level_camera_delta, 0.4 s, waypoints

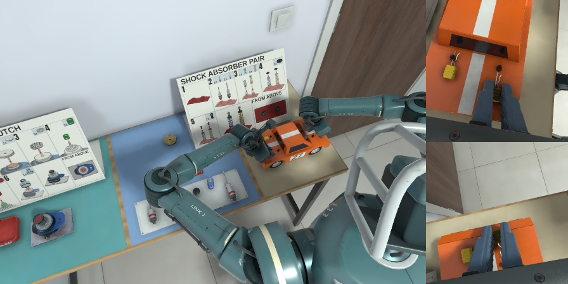R 368 943 630, 46 87 16, 33 -1 -94, 11. L 163 942 542, 53 82 19, 33 0 -94, 11. Base. Camera 1832, -4 85 53, 100 5 0

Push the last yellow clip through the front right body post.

R490500496500500500489 L510501503500500500489 B500500500
